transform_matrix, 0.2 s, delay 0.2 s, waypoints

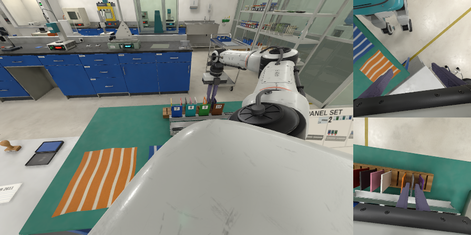R 232 -762 108, 0 -1 -100, -85 -53 1, 18. L 405 173 338, 0 0 -100, 0 100 0, 128. Base. Head -62 42. Camera 109 -74 549, 35 -66 -67, -88 -47 0
right matrix: 0.532 -0.847 -0.001 0.232 -0.847 -0.532 -0.008 -0.762 0.006 0.005 -1.000 0.108; gripper: 0.018
left matrix: -1.000 -0.002 0.000 0.405 -0.002 1.000 -0.001 0.173 0.000 -0.001 -1.000 0.338; gripper: 0.128
base: 0.000 0.000 0.000
head: -1.082 0.731

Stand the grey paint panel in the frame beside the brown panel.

right matrix: 0.533 -0.846 0.000 0.232 -0.846 -0.533 -0.009 -0.762 0.008 0.005 -1.000 0.094; gripper: 0.000
left matrix: -1.000 -0.002 0.001 0.405 -0.002 1.000 -0.001 0.174 -0.001 -0.001 -1.000 0.338
head: -1.069 0.731
